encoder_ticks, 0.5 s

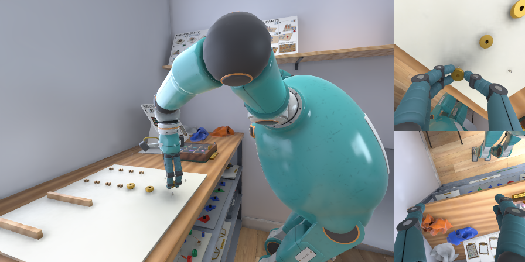R joints 143 116 -83 129 125 -110 -42, 291 -358 245, 0 0 -100, 0 100 0, 126, tips 0 -75 146, 12 74 147, -12 74 147. L joints 108 122 -92 137 -81 75 -2, 310 397 54, 1 -1 -100, 78 -62 1, 16, tips 0 16 145, 12 -16 146, -12 -18 146. Torso joints 414. Base. Camera -43 822 299, 51 -84 -17, -86 -52 -3
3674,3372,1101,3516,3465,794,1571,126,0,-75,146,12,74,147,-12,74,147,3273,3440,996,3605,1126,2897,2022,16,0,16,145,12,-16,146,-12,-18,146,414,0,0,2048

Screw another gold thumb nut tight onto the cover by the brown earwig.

3674,3372,1100,3516,3464,794,1570,126,0,-75,146,12,74,147,-12,74,147,3308,3417,1072,3609,1193,2972,2154,1,0,2,139,12,-4,142,-12,-8,143,414,0,0,2048
